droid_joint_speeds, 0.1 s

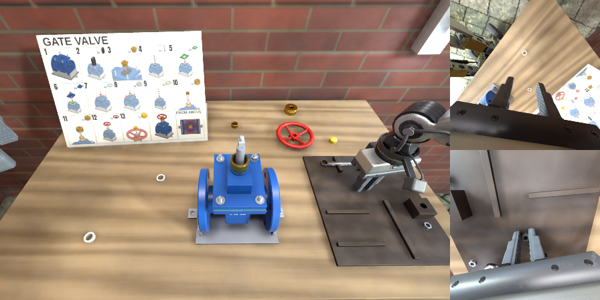R joints 91 65 -118 101 -95 64 -151, 408 -345 14, 0 0 -100, -15 99 0, 15. L joints 145 73 -122 130 -66 97 -7, 301 284 274, 0 0 -100, 87 50 0, 43. Torso joints 354. Base. Head 0 49. Camera 118 0 477, 66 0 -75, 0 -100 0

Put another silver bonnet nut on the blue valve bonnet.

[0.00, 0.00, 0.00, 0.00, 0.00, 0.00, 0.00, 0.94, 0.00, 0.00, 0.00, 0.00, 0.00, 0.00, 0.00, 0.61, 0.000, 0.000, 0.000, 0.00, 0.00, 0.00]
